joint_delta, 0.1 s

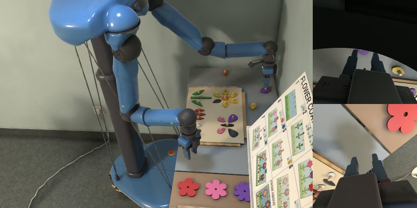R joints 20 -16 128 0 -112 12, 310 -300 72, 0 0 -100, -54 -84 0, 35. L joints 3 37 57 0 -94 -1, 645 241 60, -1 -1 -100, 3 -100 1, 34. Torso joints 665. Base. Camera 496 -1203 1185, -24 72 -65, 97 21 -13

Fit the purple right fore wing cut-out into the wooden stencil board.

R501500500500500499500 L510516460499527497500 B500500500
